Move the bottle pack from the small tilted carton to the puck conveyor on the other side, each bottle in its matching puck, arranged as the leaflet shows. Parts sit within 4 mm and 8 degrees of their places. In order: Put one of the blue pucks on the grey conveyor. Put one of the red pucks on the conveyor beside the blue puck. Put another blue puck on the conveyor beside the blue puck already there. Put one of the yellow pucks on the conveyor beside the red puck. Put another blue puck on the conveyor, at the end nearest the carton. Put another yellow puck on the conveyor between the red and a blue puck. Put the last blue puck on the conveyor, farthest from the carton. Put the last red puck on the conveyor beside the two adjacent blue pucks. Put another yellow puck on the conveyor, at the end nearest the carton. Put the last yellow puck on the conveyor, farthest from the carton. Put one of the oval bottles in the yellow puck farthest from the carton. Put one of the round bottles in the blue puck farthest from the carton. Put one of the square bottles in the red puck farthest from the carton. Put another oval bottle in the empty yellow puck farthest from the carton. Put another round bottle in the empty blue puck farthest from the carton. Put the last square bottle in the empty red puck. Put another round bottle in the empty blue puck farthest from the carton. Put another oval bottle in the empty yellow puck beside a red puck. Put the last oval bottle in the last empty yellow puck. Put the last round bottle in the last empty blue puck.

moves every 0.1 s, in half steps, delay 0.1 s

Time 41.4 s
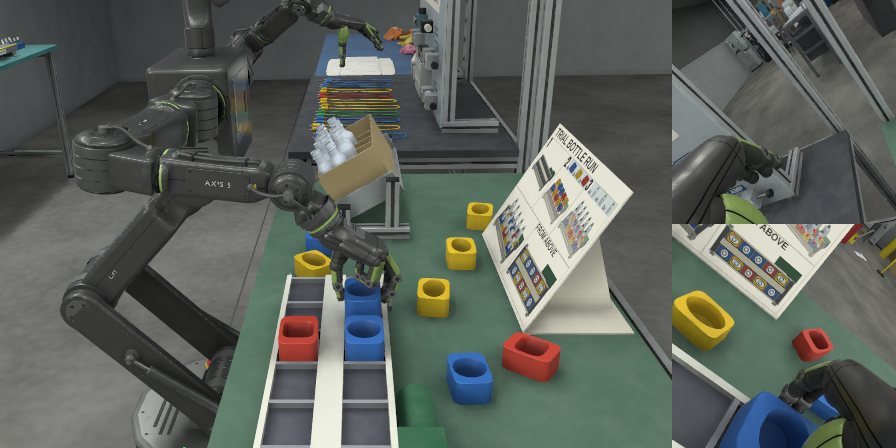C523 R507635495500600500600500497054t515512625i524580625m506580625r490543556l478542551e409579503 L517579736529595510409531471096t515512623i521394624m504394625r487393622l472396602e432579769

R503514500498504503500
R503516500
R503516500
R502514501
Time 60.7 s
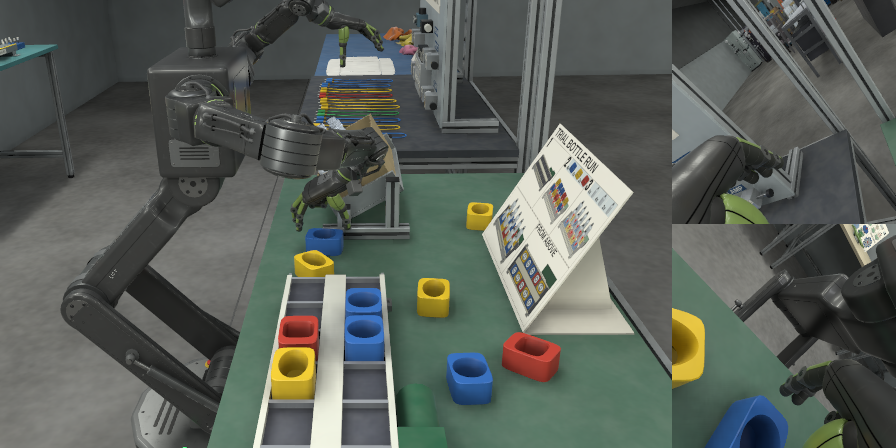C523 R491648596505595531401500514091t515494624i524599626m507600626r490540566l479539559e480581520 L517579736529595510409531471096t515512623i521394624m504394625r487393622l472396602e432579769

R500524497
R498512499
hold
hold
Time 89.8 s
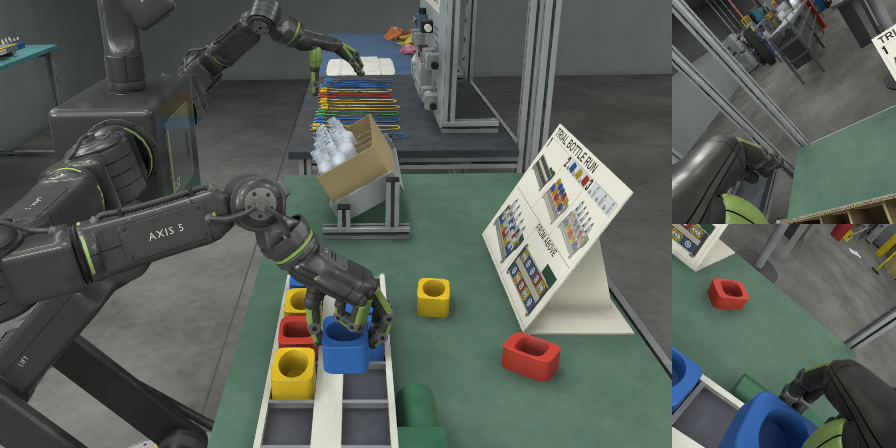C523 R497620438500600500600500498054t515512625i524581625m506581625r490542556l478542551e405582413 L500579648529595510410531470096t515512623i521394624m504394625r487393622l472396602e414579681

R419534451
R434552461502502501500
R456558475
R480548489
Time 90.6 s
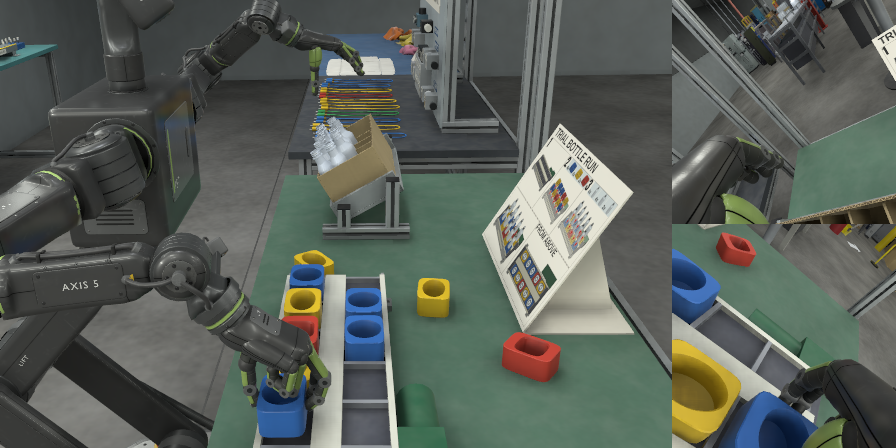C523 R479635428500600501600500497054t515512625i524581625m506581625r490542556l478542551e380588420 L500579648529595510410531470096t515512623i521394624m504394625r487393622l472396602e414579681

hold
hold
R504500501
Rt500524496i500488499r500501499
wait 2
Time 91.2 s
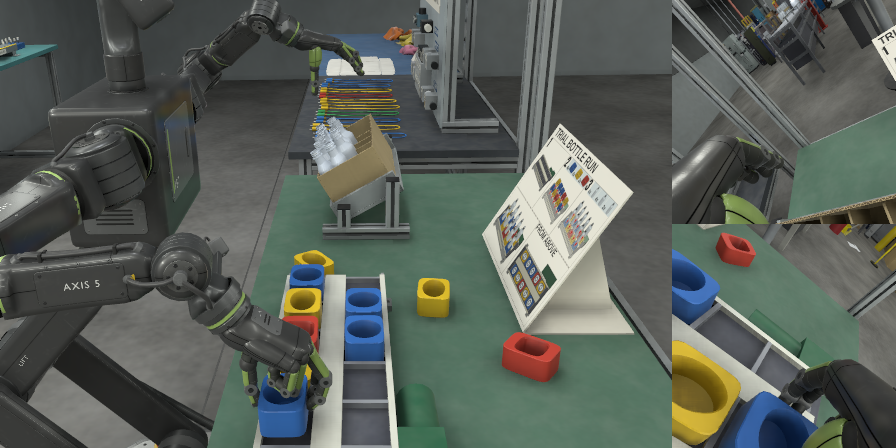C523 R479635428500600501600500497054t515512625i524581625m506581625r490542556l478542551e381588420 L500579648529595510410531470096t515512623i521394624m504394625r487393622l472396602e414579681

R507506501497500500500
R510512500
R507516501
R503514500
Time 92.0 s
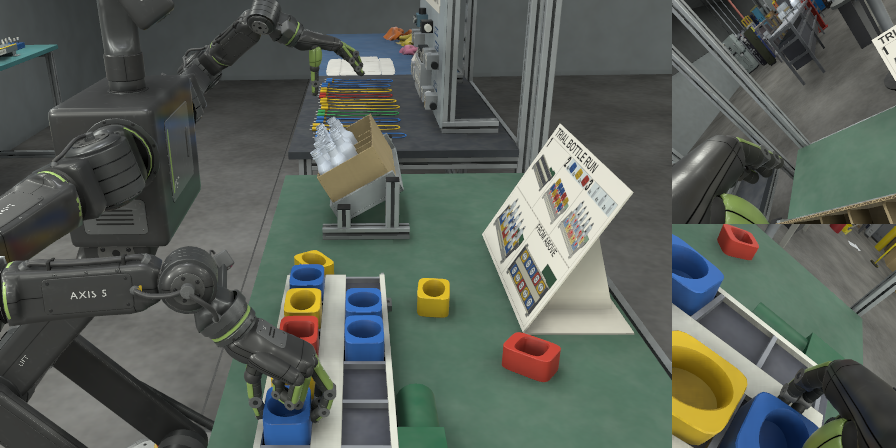C523 R480640428500600499600500497054t513512624i524580625m507581625r490543556l478542551e382589419 L500579648529595510410531470096t515512623i521394624m504394625r487393622l472396602e414579681

hold
Rt502519497i499492499m499490498
Rt501506500i500497500m500497500
Rt500499500i500501500m500501500
Rt500497500i500503500m500503500
Rt500496500i500505500m500505500
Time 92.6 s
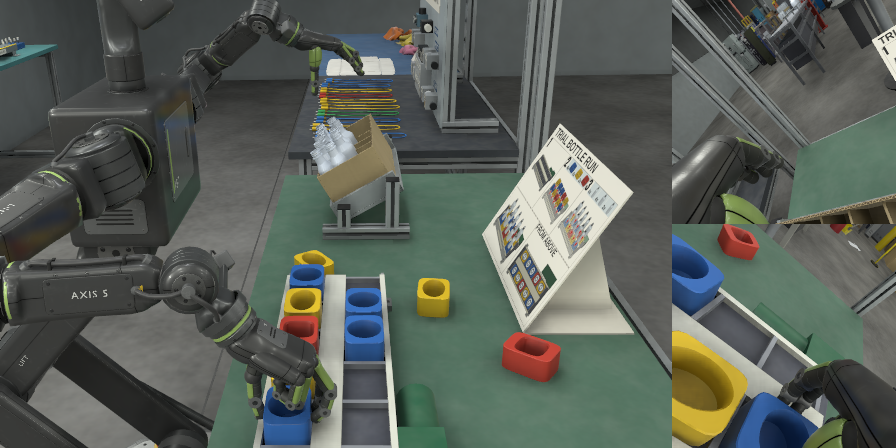C523 R481640428500600499600500497057t513510624i524581626m507582626r490543556l478542551e382588419 L500579648529595510410531470096t515512623i521394624m504394625r487393622l472396602e414579681

Rt501494500i500508500m500507500r500499504l500499501
Rt501496500i500505500m500505500l501498505
Rt501498500i499502500r500498507l500499504
R501498498t501500500r500499504l500499503
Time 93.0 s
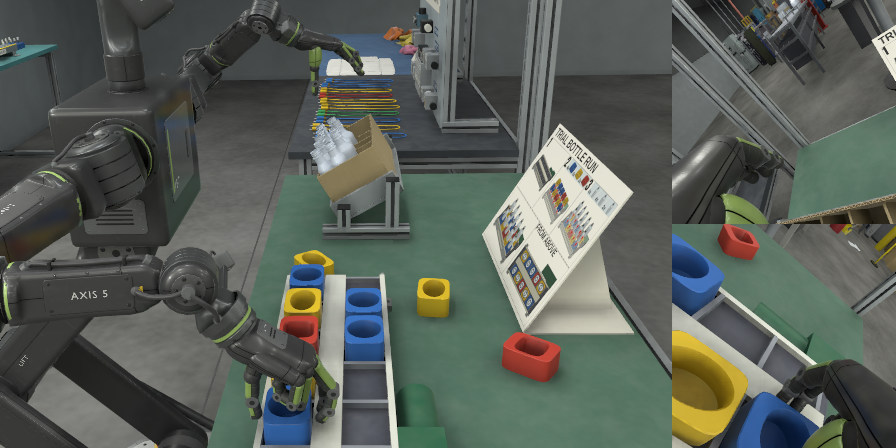C523 R481640428500600499600500497069t514505624i524589626m507589626r490542559l478540554e382588419 L500579648529595510410531470096t515512623i521394624m504394625r487393622l472396602e414579681

R501484498l500500502
R503468502r500500502
R515456510498498499500r500500502l501500502
R532452518497494498500r500500502
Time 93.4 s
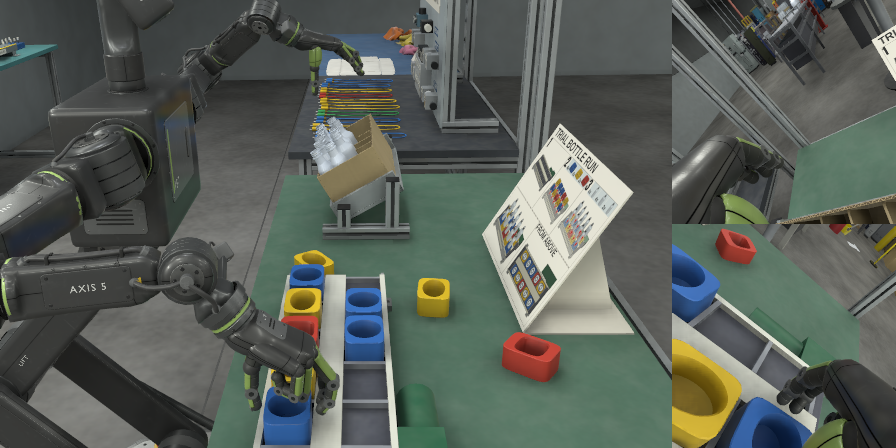C523 R481636429500600499600500497069t515505624i524588626m507589626r490540563l478540557e382588419 L500579648529595510410531470096t515512623i521394624m504394625r487393622l472396602e414579681

R556458532496488499500r500500502l500500502
R578468547494482498500
R590476554492478497500l500500501
R592482555492476497500
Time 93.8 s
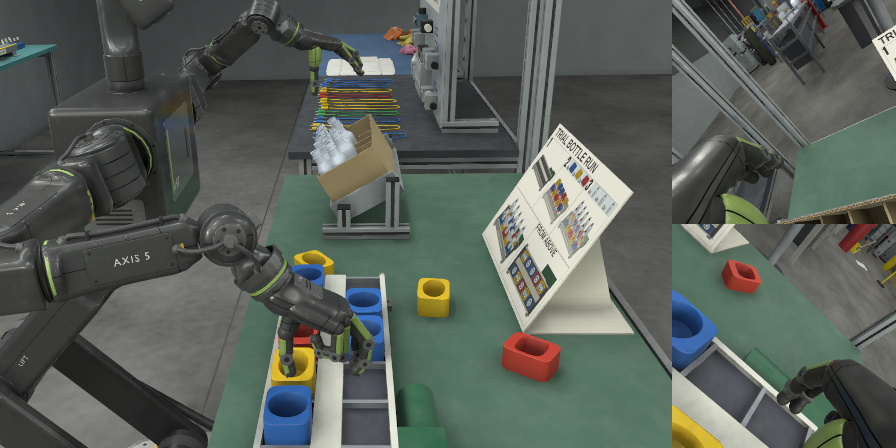C523 R494627436502600495600498508069t515505624i524588626m507589626r490540566l478540559e395585415 L500579648529595510410531470096t515512623i521394624m504394625r487393622l472396602e414579681

R593488556492474497500
R592492555491472495500
R592494555491470495500
R592500555491470495500e599474517
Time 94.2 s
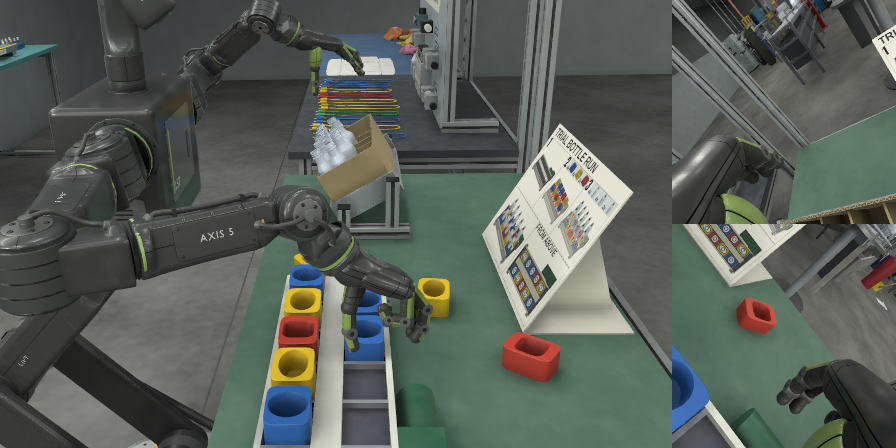C523 R515625448506599490596497528069t515505624i524588626m507589626r490540566l478540559e418579413 L500579648529595510410531470096t515512623i521394624m504394625r487393622l472396602e414579681

R592504555491470493500e600474526
R592508555491470493500
R589514555491470495500
R590518554491470495500
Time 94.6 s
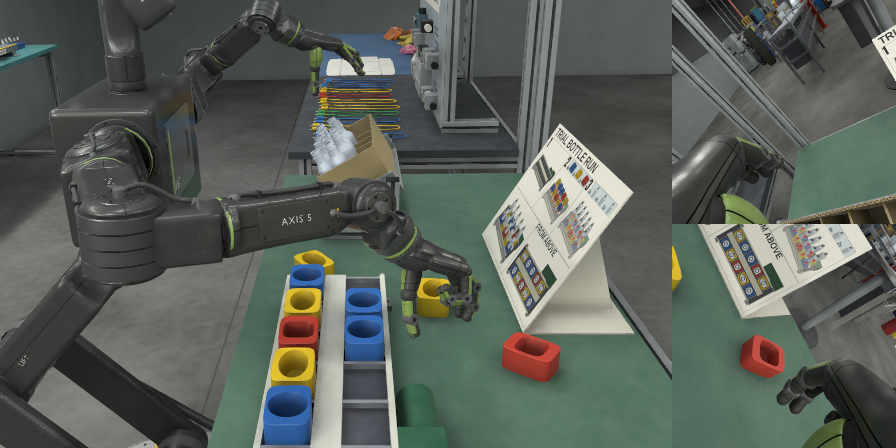C523 R536627460512598485587497549069t515505624i524588626m507589626r490540566l478540559e440574419 L500579648529595510410531470096t515512623i521394624m504394625r487393622l472396602e414579681

R589522552492472494500
R587524551492472494500
R588528550492474494500
R587532548492476494500
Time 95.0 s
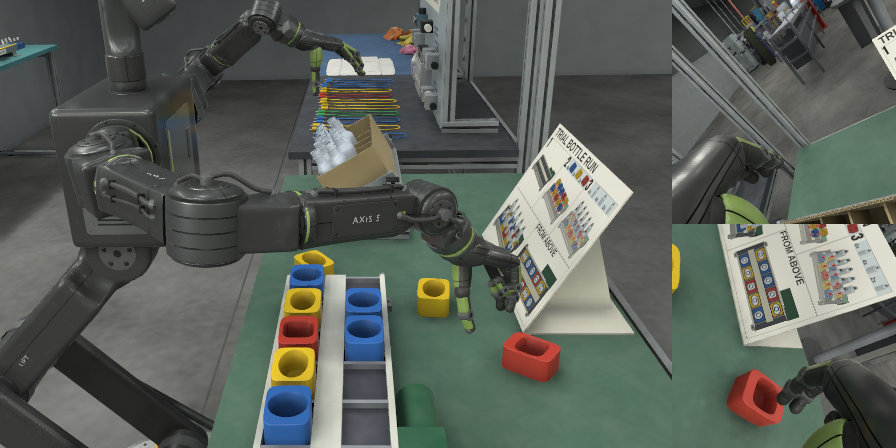C523 R556632472518597482574498567069t515505624i524588626m507589626r490540566l478540559e461575430 L500579648529595510410531470096t515512623i521394624m504394625r487393622l472396602e414579681

R581538546492478494500e573528576
R570540540494482495500
R547536525495490496500
R521532509497494498500
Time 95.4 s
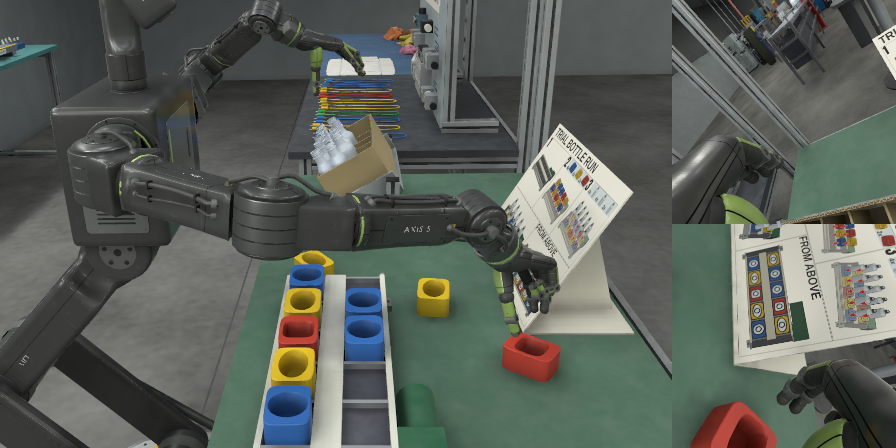C523 R573640482523595481563500577069t515505624i524588626m507589626r490540566l478540559e477581446 L500579648529595510410531470096t515512623i521394624m504394625r487393622l472396602e414578681

R506516499500498497500
hold
R498500496
hold
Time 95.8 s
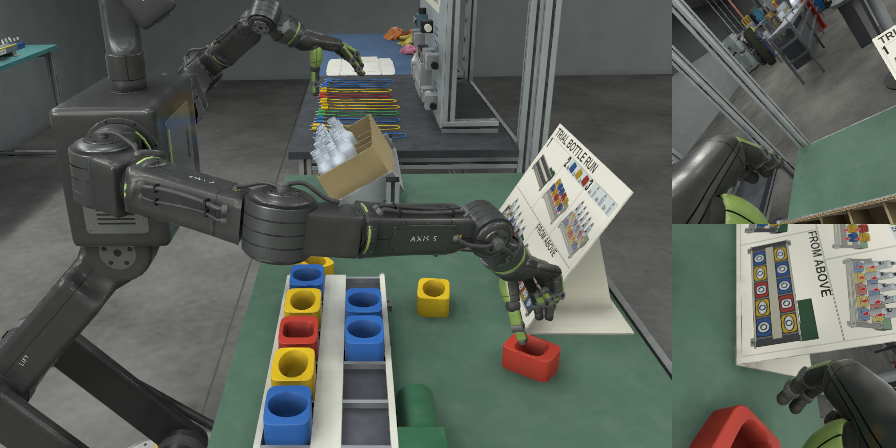C523 R574644482524595481562500578069t515505624i524588626m507589626r490540566l478540559e479584450 L500579648529595510410531470096t515512623i521394624m504394625r487393622l472396602e414579681

hold
R497506495
R496518489
R496534489499502502500
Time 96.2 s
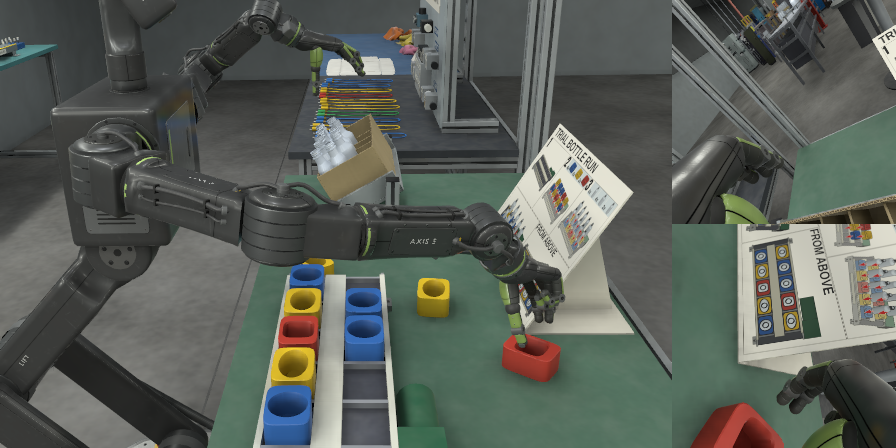C523 R574645482524595480562500578069t515505624i524588626m507589626r490540566l478540559e479585450 L500579648529595510410531470096t515512623i521394624m504394625r487393622l472396602e414578681

R498546493
R498542499
R498526499
R498510499
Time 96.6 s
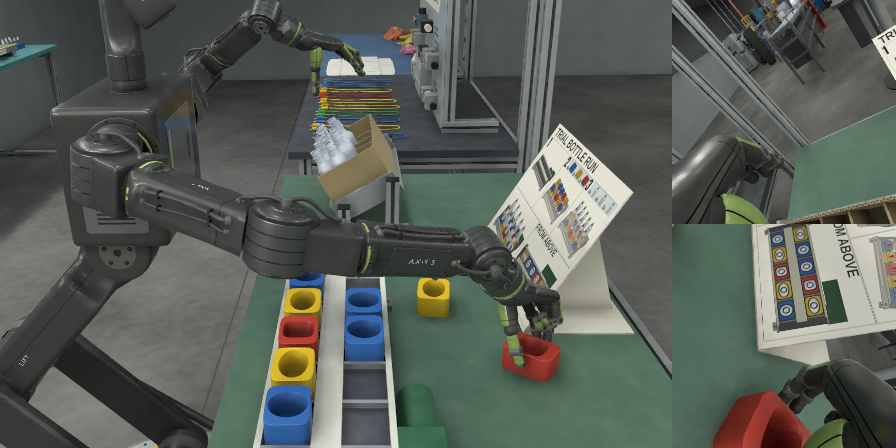C523 R574654480523595480563501578069t515505624i524588626m507589626r490540566l478540559e479590452 L500579648529595510409530470096t515512623i521394624m504394625r487393622l472396602e414579681

hold
hold
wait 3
R494498498
hold
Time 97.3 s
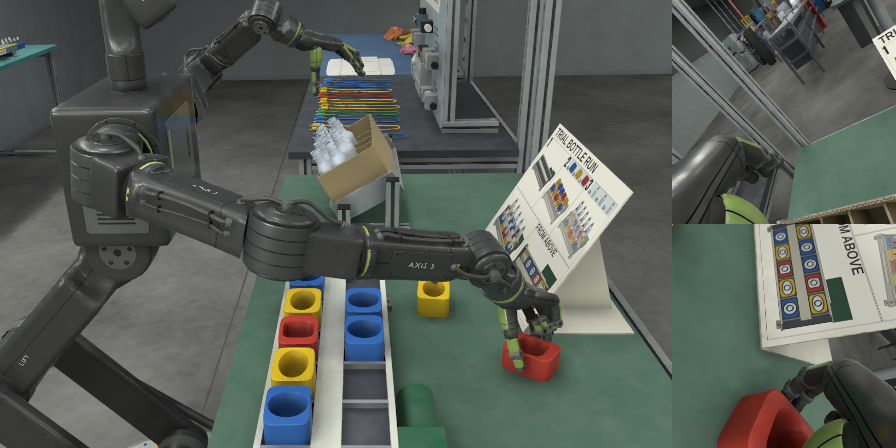C523 R574655480523595480563501578069t515505624i524588626m507589626r490540566l478540559e479591452 L500579648529595510410531470096t515512623i521394624m504394625r487393622l472396602e414579681

hold
hold
Rt500512500i500489500m500488500
hold
Rt500511500i500489500m500488500
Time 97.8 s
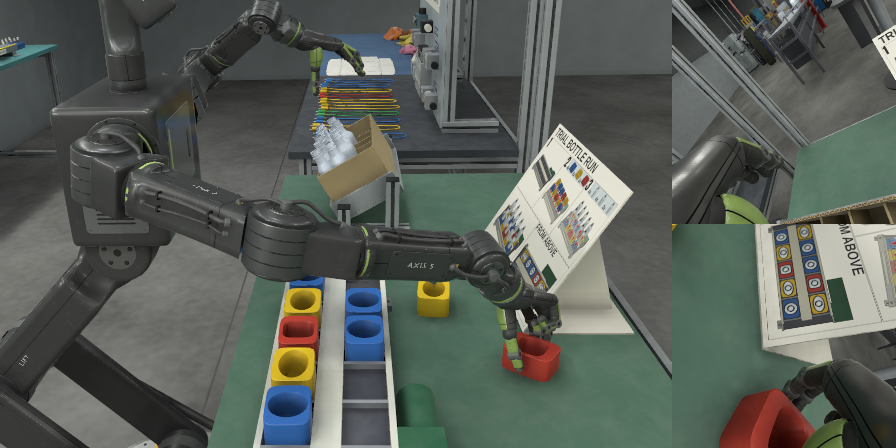C523 R574655480523595480563501578064t515507625i524586626m507586626r490540566l478540559e479591451 L500579648529595510410531470096t515512623i521394624m504394625r487393622l472396602e414579681

Rt500503500i500499500m500499499
Rt501513499i499496499m499495498r500500498l501500499
Rt502522497i499492499m499491497r500500497l501500497
R498490499t502524496i499490498m499489497
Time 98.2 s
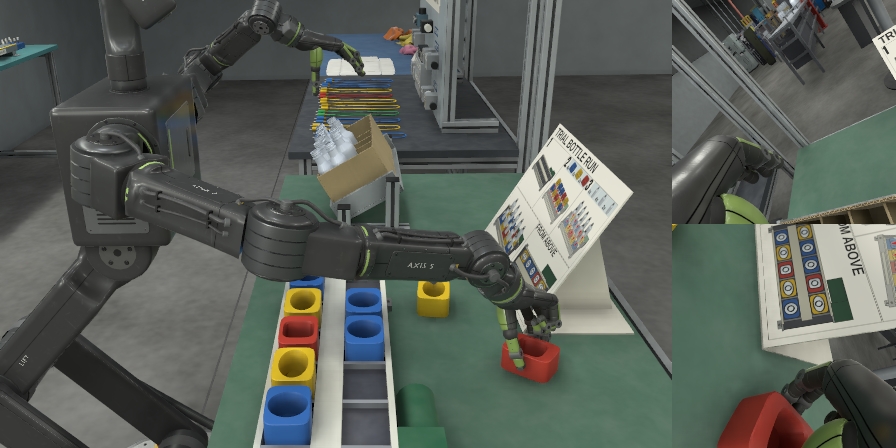C523 R574655480523595480563501578055t515511625i523581625m506581625r490541565l479540559e479591451 L500579648529595510410531470096t515512623i521394624m504394625r487393622l472396602e414579681

R498476499500502500500t501525496i499488499m500487498r500500497l501500498
R492454491500508497500r500500497l501500498e495462481
R479432481501516498500m500487497l500500498
R461424466500522500500r500500497l500500498
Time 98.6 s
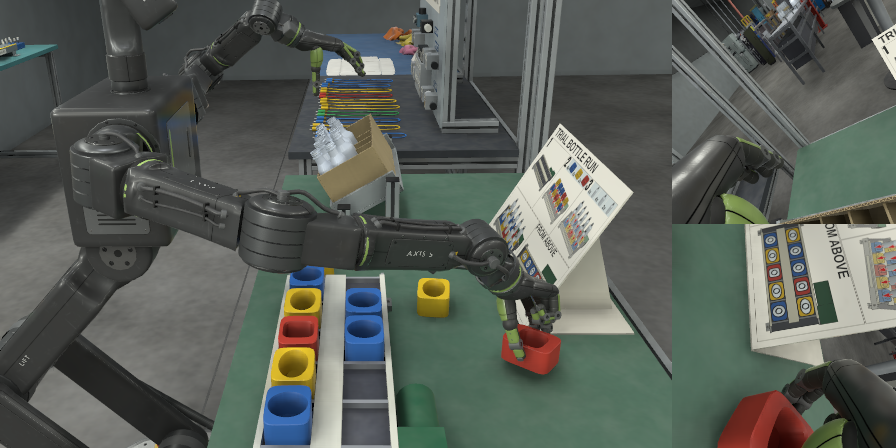C523 R573649479523595478566501575054t515512625i523581626m506581626r490540561l479540555e478587449 L501579648529595510409530470096t515512623i521394624m504394625r487393622l472396602e414579681

R445434451500526500500
R431450442502530501500r500501497l500501498
R420460447502532501500
R415468453502534501500
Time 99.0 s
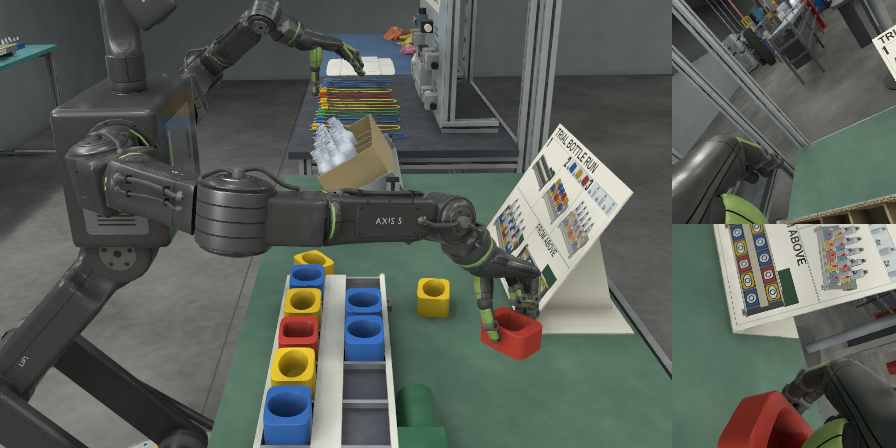C523 R560636469519595474580500560054t515512625i523581626m506580625r490541558l479540553e468575436 L500579648529595510410531470096t515512623i521394624m504394625r487393622l472396602e414579681

R410472459502536501500r500501499l500501499
R408474465500536500500e431486455
R406478467499536502500
R405478468500536503500r499501499l500501499
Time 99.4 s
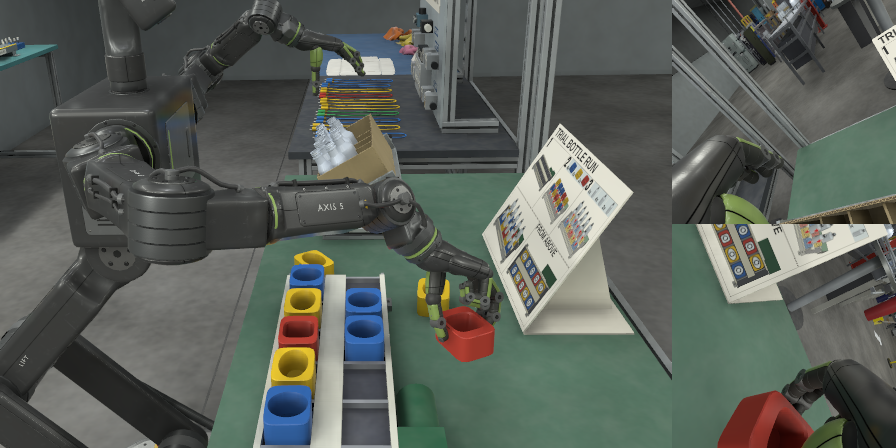C523 R540630460512595471593500537054t515512625i523581626m506580625r490542557l478541552e452571424 L500579648529595510409531470096t515512623i521394624m504394625r487393622l472396602e414579681

R402480468500536503500
R403486471500534500500
R403494471500532500500
R412510473500526503500
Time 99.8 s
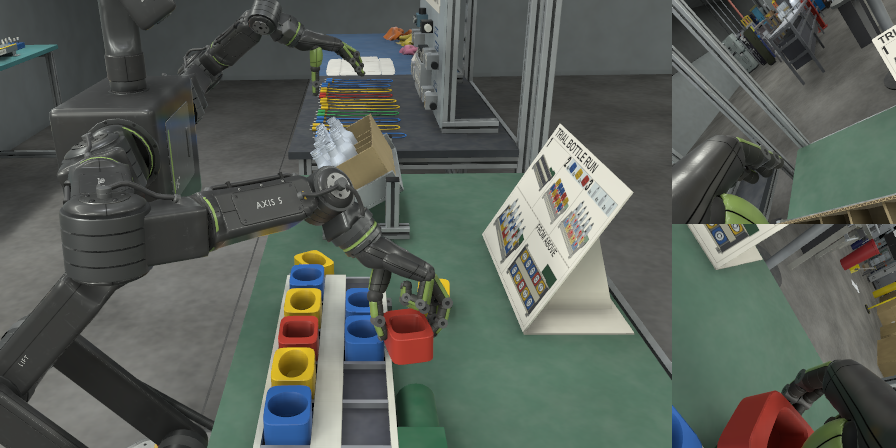C523 R519627454504595470599499511054t515512625i523581626m506580625r490542556l478542551e437573417 L500579648529595510409531470096t515512623i521394624m504394625r487393622l472396602e414579681

R431528478500520503500
R456538485500516503500
R479538494
R494528498
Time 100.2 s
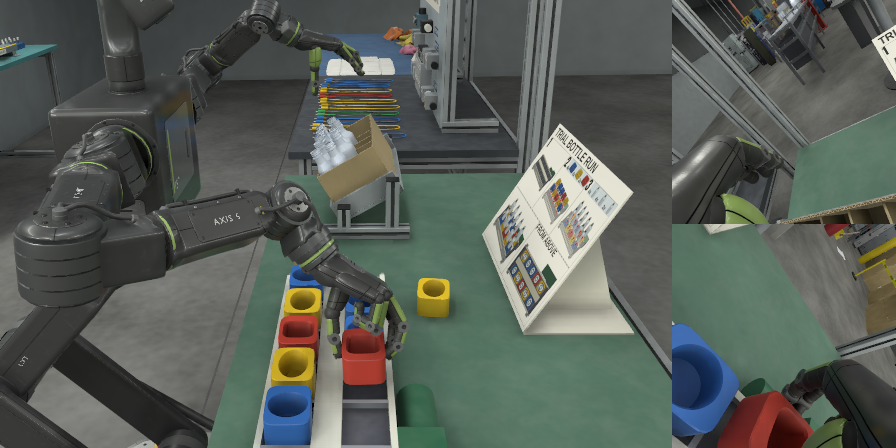C523 R505633450499595470600500497054t515512625i523581626m506580625r490542556l478542551e425577414 L500579648529595510410531470096t515512623i521394624m504394625r487393622l472396602e414579681

R500510500499500502500
hold
R500498500
hold
R503502500502500501500t500524495i500488498
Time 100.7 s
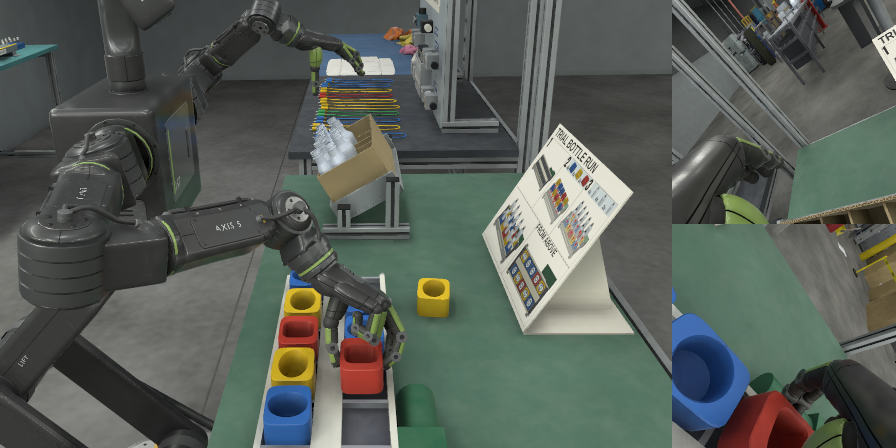C523 R505636450499595469600500497054t515512625i523581626m506580625r490542556l478542551e426578414 L500579648529595510410531470096t515512623i521394624m504394625r487393622l472396602e414579681

R507508501503500502500
R510512500
R504516501503500500500
R500514500
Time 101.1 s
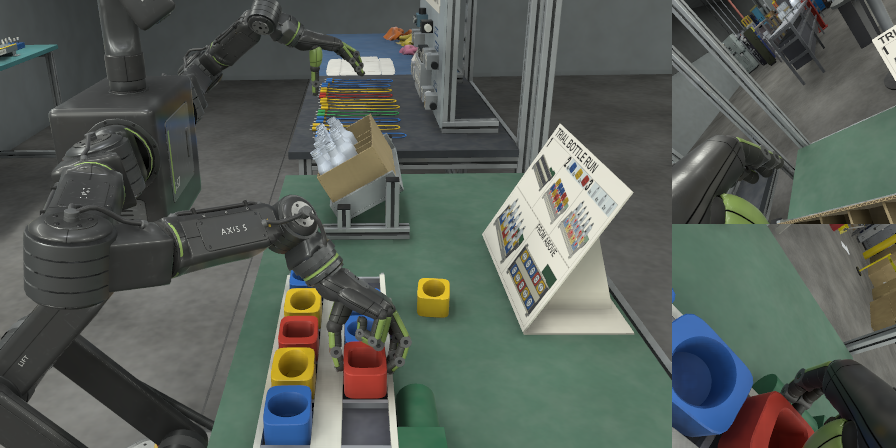C523 R507638450498596471600502497054t514512624i524580625m507580625r490542556l478542551e427578414 L500579648529595510410531470096t515512623i521394624m504394625r487393622l472396602e414579681

R498512499
R500508500
hold
hold
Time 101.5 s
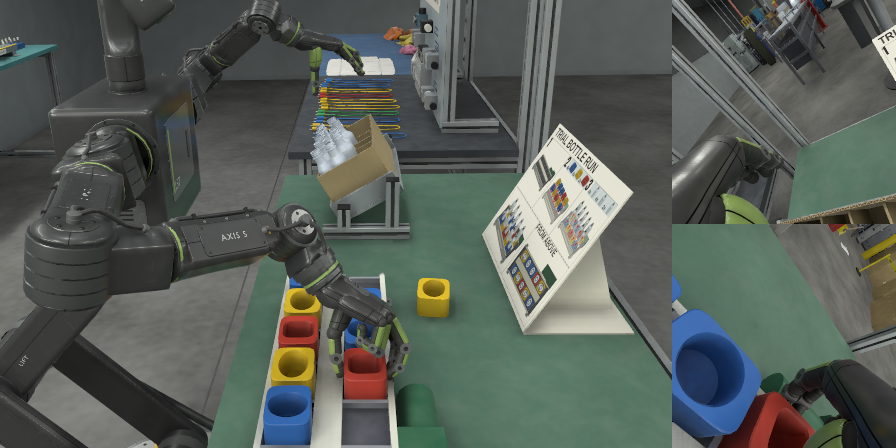C523 R507640450498596471600501497054t514511624i524580625m506580625r490542556l478542551e427578414 L500579648529595510410531470096t515512623i521394624m504394625r487393622l472396602e414579681

R500502500t502519498i499492499m500491498
Rt501506500i500497500m500497500
Rt500499500i500501500m500501500
Rt500497500i500503500m500503500
R498502499t500496500i500505500m500505500
Rt501494500i500508500m500508500r500500503l501498503
Rt501496500i500506500m500506500r500499504l501497504
Rt501499500i500503500m500503500r500498507l500499503
